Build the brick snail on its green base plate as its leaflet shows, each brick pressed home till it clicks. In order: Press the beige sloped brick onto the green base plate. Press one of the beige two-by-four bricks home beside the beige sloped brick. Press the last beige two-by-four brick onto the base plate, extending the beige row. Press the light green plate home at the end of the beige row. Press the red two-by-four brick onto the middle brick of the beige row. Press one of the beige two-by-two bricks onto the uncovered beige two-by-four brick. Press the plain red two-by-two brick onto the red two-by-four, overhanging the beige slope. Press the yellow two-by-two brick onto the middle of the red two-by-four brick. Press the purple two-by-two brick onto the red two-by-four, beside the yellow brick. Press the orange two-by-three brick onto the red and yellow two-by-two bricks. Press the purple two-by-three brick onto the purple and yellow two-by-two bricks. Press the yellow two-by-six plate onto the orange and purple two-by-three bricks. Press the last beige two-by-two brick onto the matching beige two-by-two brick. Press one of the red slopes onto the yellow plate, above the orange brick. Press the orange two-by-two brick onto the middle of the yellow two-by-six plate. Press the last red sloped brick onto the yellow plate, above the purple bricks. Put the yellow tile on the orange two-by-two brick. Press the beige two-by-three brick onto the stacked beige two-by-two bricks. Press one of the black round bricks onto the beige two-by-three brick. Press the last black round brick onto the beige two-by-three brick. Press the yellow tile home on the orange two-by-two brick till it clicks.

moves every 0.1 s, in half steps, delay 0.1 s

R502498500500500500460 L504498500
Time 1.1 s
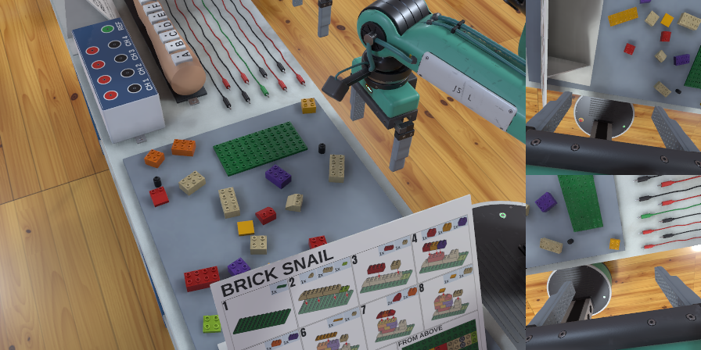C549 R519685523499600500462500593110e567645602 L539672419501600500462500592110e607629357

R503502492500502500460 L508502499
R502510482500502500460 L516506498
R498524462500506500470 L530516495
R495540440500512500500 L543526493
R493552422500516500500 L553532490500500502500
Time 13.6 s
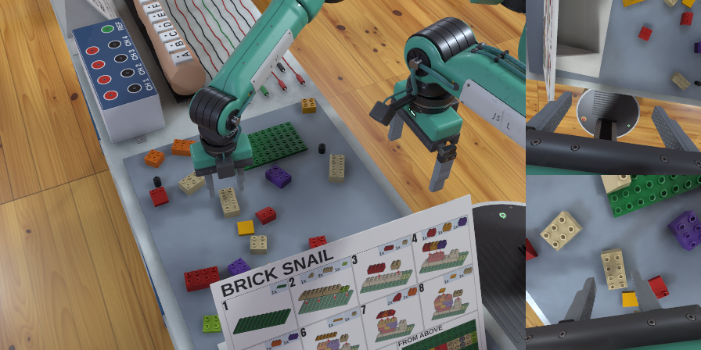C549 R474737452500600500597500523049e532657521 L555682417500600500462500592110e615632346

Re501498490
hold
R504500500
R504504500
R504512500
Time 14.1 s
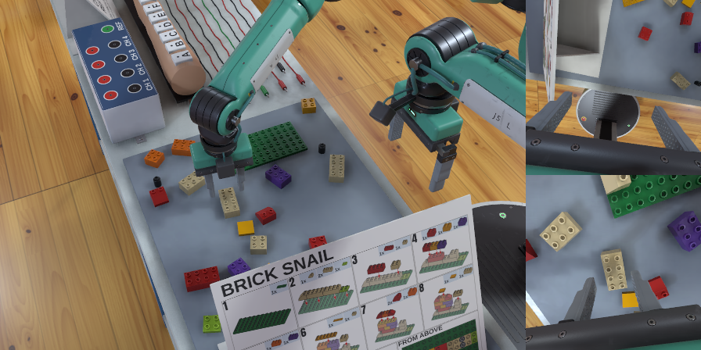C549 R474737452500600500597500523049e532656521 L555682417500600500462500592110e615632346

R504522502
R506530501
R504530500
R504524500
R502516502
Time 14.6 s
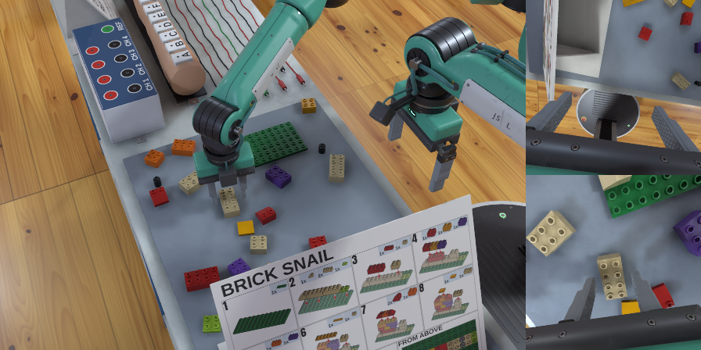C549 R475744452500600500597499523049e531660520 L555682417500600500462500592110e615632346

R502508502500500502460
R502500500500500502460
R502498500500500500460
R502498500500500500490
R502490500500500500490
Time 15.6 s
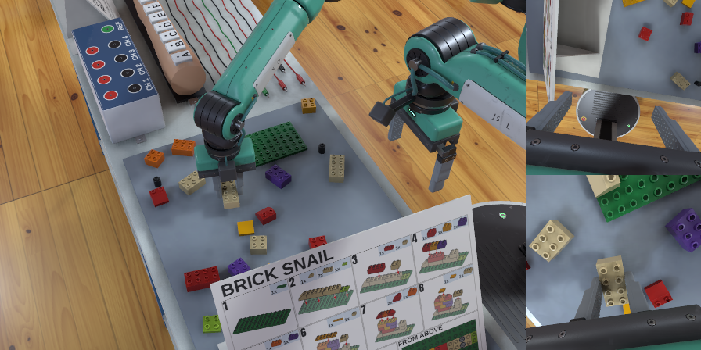C549 R476737456500600500600500506031e532653527 L555682416500600500462500592110e615632346

R518488570500574500500
R518494568500576500500e505492564
R518496566502576500500e507496560
R518498568502576498500e507508564
R518500568500576498500e509508565
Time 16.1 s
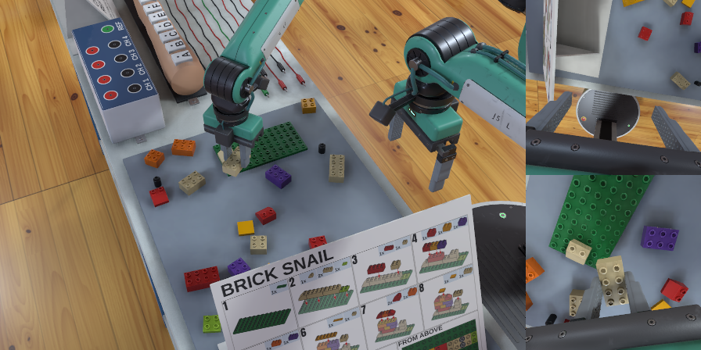C549 R480735476500600500575500434031e534649546 L555682417500600500462500592110e615632346

R518506568500570500500e510502555
R514510557502554500500e511506547
R510516537502536500500e503524530
R506514517500520500500e500524516
R505506506e498514504
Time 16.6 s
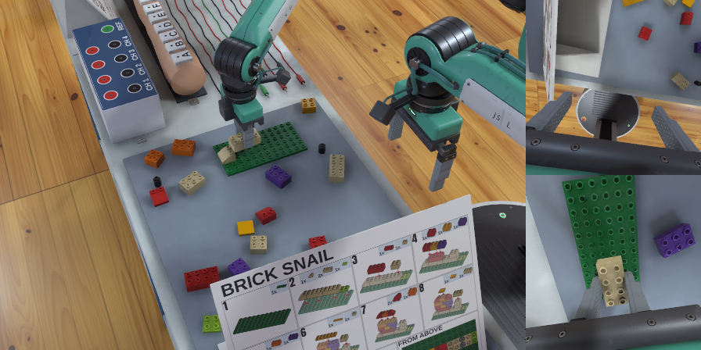C549 R483738489500600500539500408031e537652559 L555682417500600500462500592110e615632346

hold
hold
hold
R504498502
R504500504
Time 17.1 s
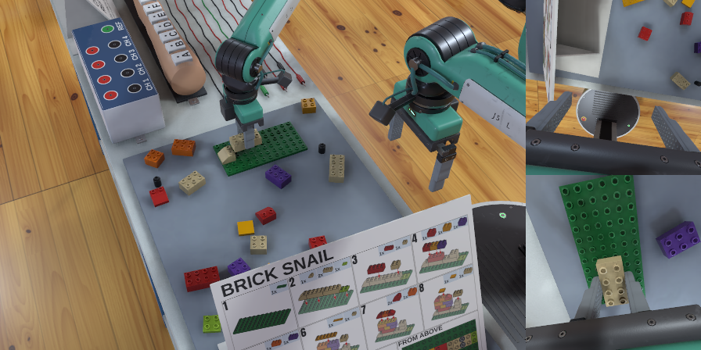C549 R484738489500600500538500408031e537652560 L555682417500600500462500592110e615632346

R504504502
R504506500
R502514500
R502520500
R502516500
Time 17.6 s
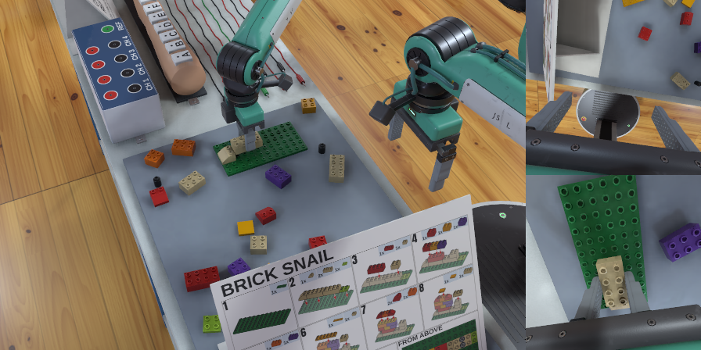C549 R484742489500600500538500408031e536654559 L555682417500600500462500592110e615632346

R502508498
R502506498
R502506500
R502510500
R502516502
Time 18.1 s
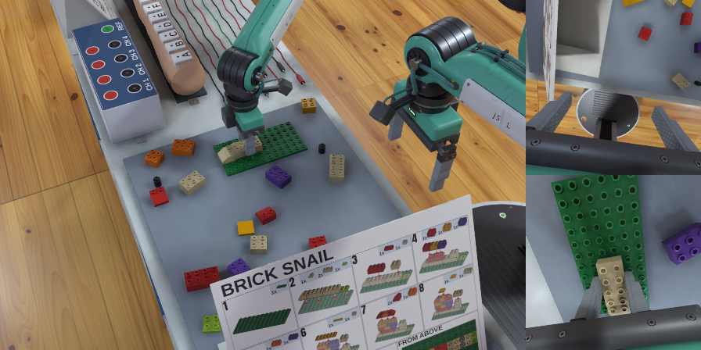C549 R484744489500600500538500408031e536655559 L555682417500600500462500592110e615632346

R502524502
R502530502
hold
R504524502
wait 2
R504510502
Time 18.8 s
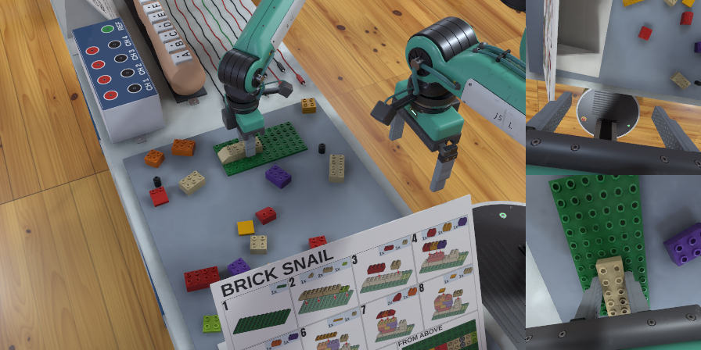C549 R484745489500600500538500408031e536656558 L555682417500600500462500592110e615633346

R504498502502500498518
R504496502
hold
hold
R504494500
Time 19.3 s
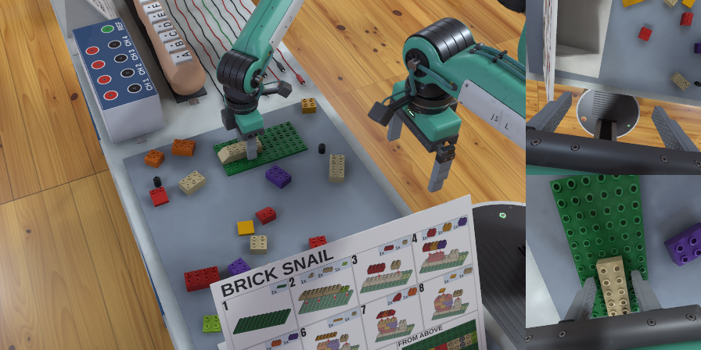C549 R484745489501600500538500408049e536656559 L555682417500600500462500592110e615632346

R502486500
R504472498500498500500
R515456494500488500500
R533448490500476500500
R564460481498458500500
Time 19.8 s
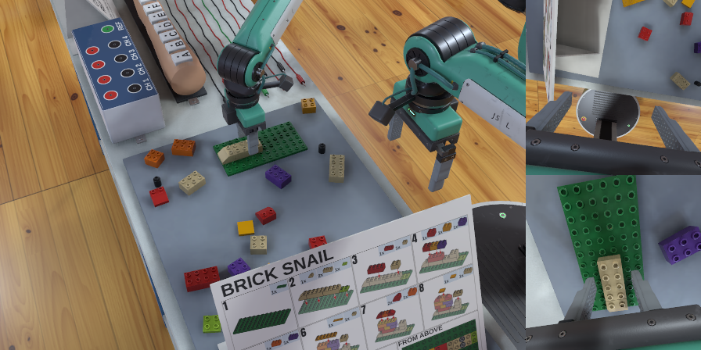C549 R487737488500600500547500412049e537652561 L555682417500600500462500592110e615632346

R591482472500444500500e507482511
R599494469500436500500e504486504
R601498466500432500500e502492500
R603500468500432500500e500496496
R601502468500436498500e497496490
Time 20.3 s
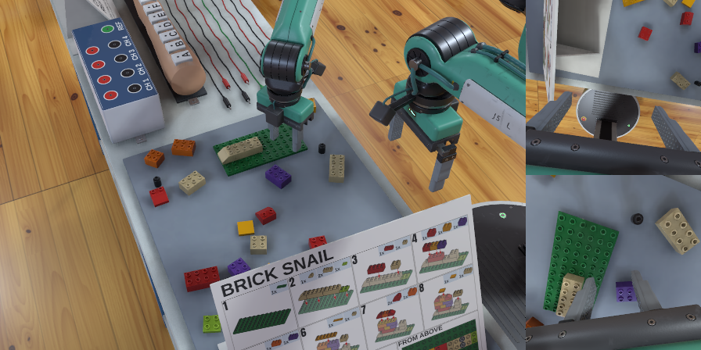C549 R510735480499600501585501448049e539648563 L555682417500600500462500592110e615633346

R593504471500444498500
R581504473498456500500
R558502481498472500500
R537500490500484498500
R518500496
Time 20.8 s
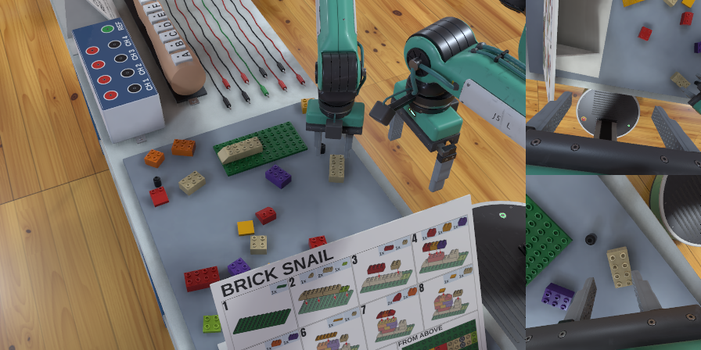C549 R532736474499600500599501489049e538648560 L555682417500600500462500592110e615633346

hold
hold
R502498500
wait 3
R502498498
hold
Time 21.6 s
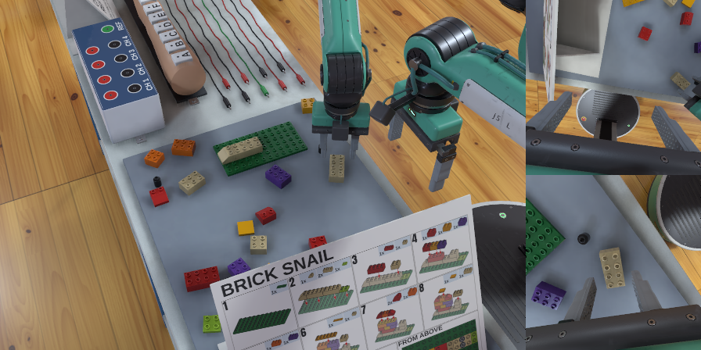C549 R532736473500600500599500489049e538648560 L555682417500600500462500592110e615633346

hold
hold
R502504502
R502510502
R502520500
R502530500
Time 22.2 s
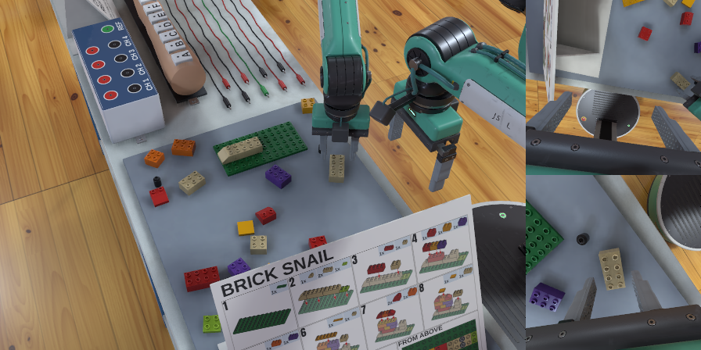C549 R532739473500600500599500489049e537649559 L555682417500600500462500592110e615633346

R502534502
R502532502
R502522500e495508491
R502512500500500502460
R502504500500500502460
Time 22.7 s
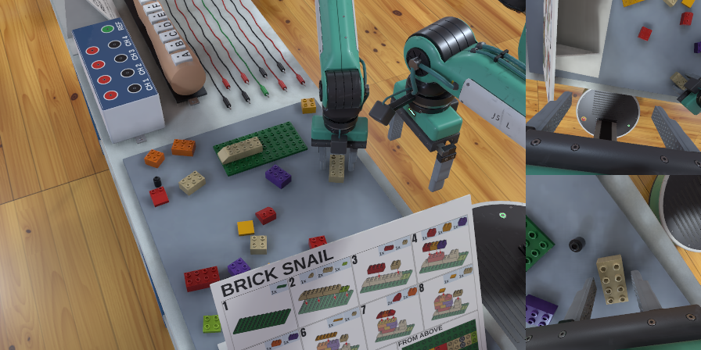C549 R532746473500600500599500488048e536652558 L555682417500600500462500592110e615632346

R504502500500500500460
R502500500500500500469
R502498500
R502488500
R502476500500502500500
R496458502500510500500
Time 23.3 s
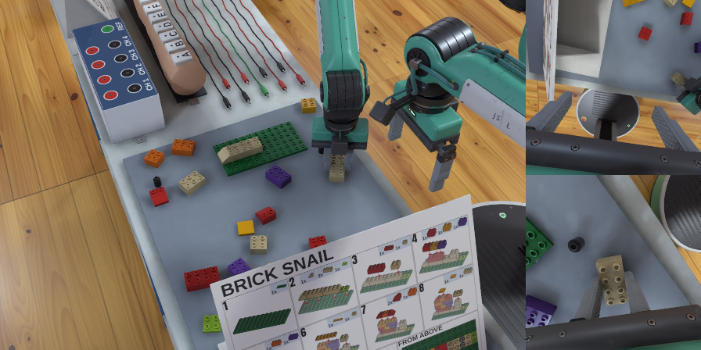C549 R532744473500600500599500488031e536651558 L555682417500600500462500592110e615632346

R487444510500522500500
R461452525500542500500
R436472541500558500500e514490531
R429488546502564500500
R429494544502566500500
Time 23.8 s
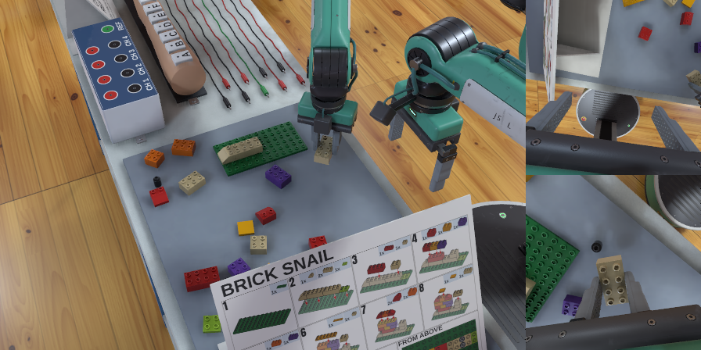C549 R520735481500600500586500448031e540648566 L555682417500600500462500592110e615632346

R429498544502566502500
R431502546500564502500
R434506544500558502500e503506510
R444510537502546502500
R462512522502528502500
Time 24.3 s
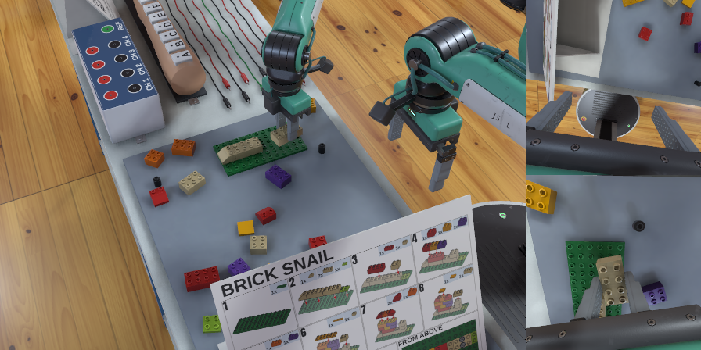C549 R502736493500600500548500412031e542650571 L555682417500600500462500592110e615632346

R483512512500514500500
R496508504500506500500
hold
hold
hold
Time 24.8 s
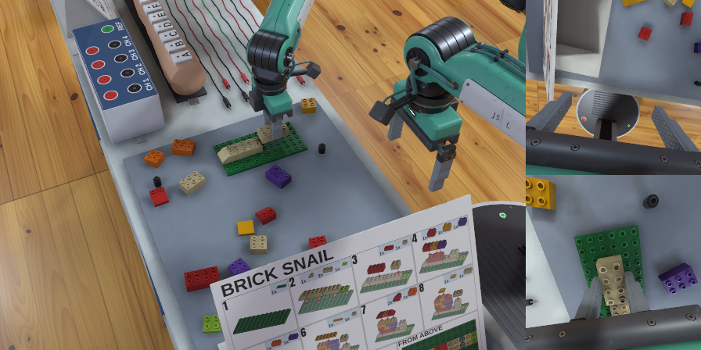C549 R498738495500600501538500408031e541651571 L555682417500600500462500592110e615632346

R502498500
R502500500
R502502500
R502506500
R502514500
R502518500
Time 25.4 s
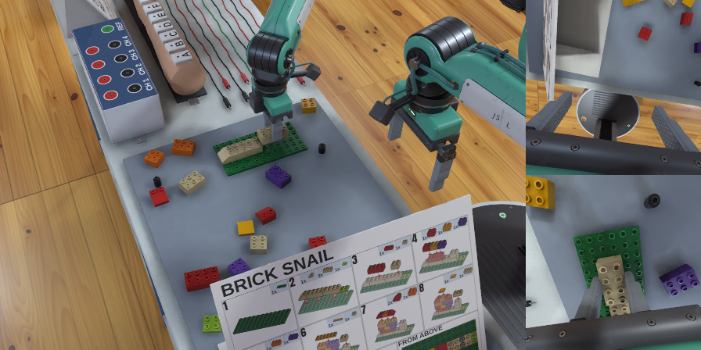C549 R498741495500600501538500408031e541652571 L555682417500600500462500592110e615632346

R502514500
R502510500
R502506500
R502506500
R502510498
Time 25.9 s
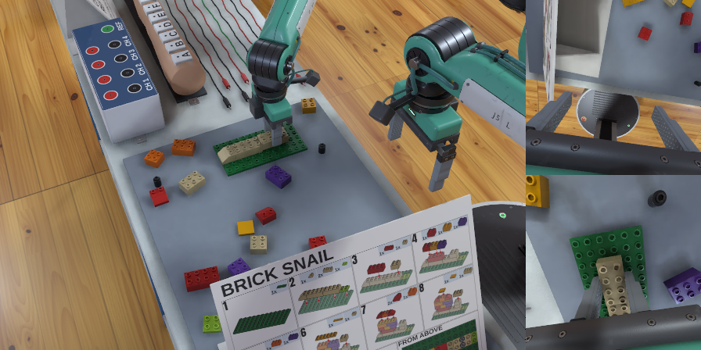C549 R498744495500600501538500408031e541653570 L555682417500600500462500592110e615632346

R502516500
R502524500
R502530500
hold
R504524500
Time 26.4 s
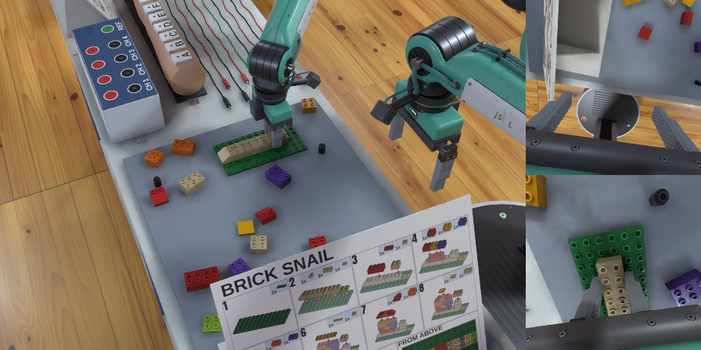C549 R498745495500600501538501408031e540654569 L555682417500600500462500592110e615632346

hold
R504522500
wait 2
R504510500 L500488500
R502500500500500498518 L500474500
R502496500 L502456500
R502494500 L504444500e507474509
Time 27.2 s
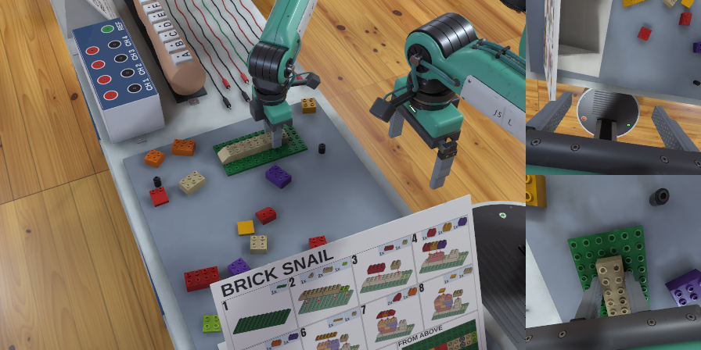C549 R498745495500600501538501408042e540654570 L555679417500600500462500592110e615630347

R504484500e500490496 L506450499e505476509
R504468500 L506468499e503486506
R502444498 L504484500
R502424498
R502414500
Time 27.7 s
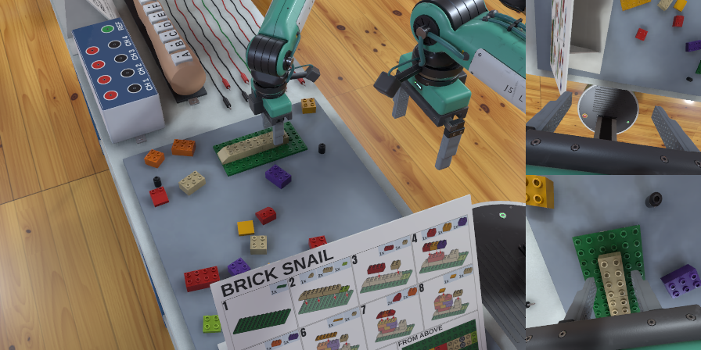C549 R498736495500600501538500408049e542649571 L555669417500600500462500592110e617626348

R502418500500500502500
R502438500
R502462500500500500500e504482498 L502500498
R500482498
R502494498
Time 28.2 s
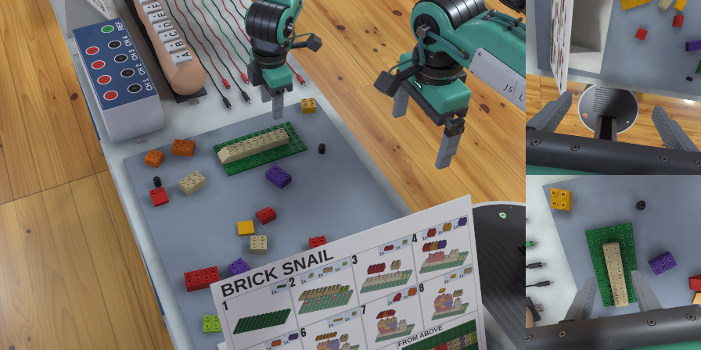C549 R498720495500600500538500408049e544644573 L555670417500600500462500592110e616626348

hold
hold
B500499501
B502493508
B505482522
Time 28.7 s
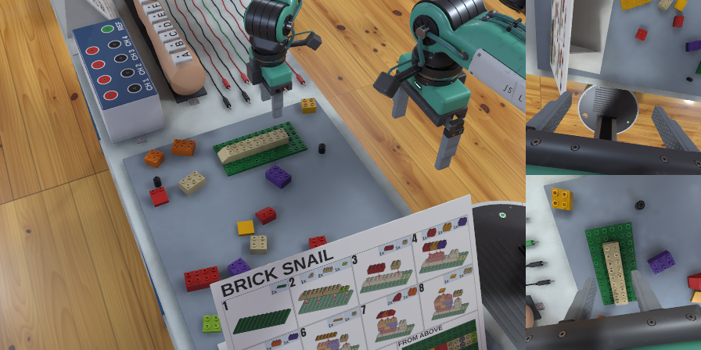C549 R498720494500600500539500408049e543644573 L555670416500600500461500592110e617626348

B509470538
B513459550
R498500504 L498498504 B516451560
B518446566
B519443570
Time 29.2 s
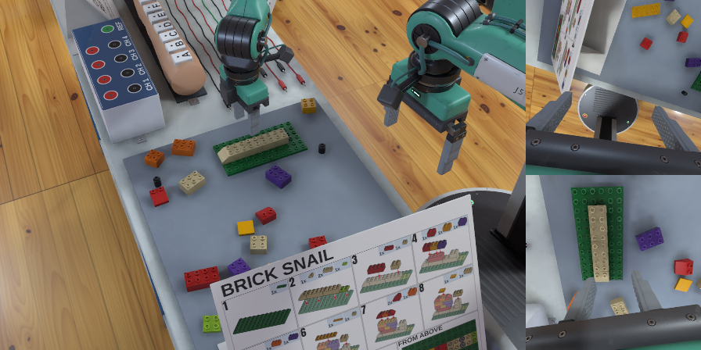C549 R481720478500600500557500418049e510644563 L553670413500600500443500582110e627626358

B518445568
B516450563
B514457555
B511466543
B507477528
